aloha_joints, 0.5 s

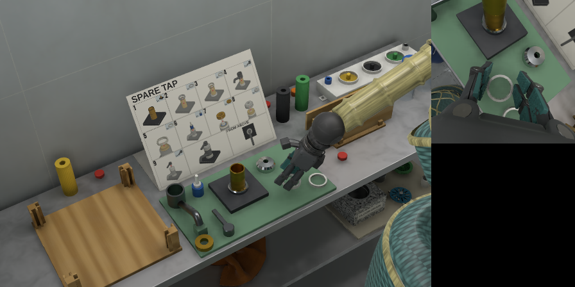R joints 123 27 59 125 83 44 53, 620 73 68, 31 33 -89, 74 -67 0, 52. Torso joints 513. Camera -526 697 1390, 69 -25 -67, -38 -92 -5
[2.142, 0.477, 1.032, 2.184, 1.454, 0.763, 0.921, 0.46, 0.513]

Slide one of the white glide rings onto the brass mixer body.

[2.105, 0.390, 1.194, 1.975, 1.778, 0.820, 0.430, 0.38, 0.511]
